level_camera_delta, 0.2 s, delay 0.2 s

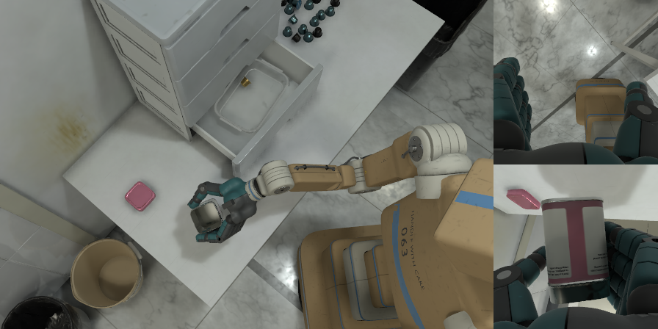R -122 1323 281, -76 58 -28, 47 21 -85, 66, tips 0 -49 180, 43 43 183, 14 43 183, -14 43 183, -43 43 183. L -137 1350 -161, 0 100 0, -9 0 100, 156, tips 0 97 180, 43 -93 183, 14 -93 183, -14 -93 183, -43 -93 183. Camera 1477, 0 95 32, 100 0 0

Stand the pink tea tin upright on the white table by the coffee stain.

R492558448473498501485t500515498i500494500m500493499r500493499l500493499 L500500500500500500500
